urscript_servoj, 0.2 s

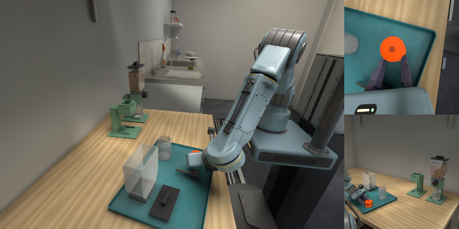R joints -60 53 -7 97 -54 75 -51, 412 318 866, 21 -67 -71, -95 -30 0, 34. Torso joints 538. Camera 483 841 1291, 9 -90 -43, -99 -11 4
servoj([-1.0392, 0.9278, -0.1149, 1.6868, -0.9399, 1.3168, -0.8918])
rq_move(135)
set_torso([0.538])

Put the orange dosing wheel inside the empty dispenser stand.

servoj([-1.0384, 0.9305, -0.1151, 1.6849, -0.9401, 1.3149, -0.8902])
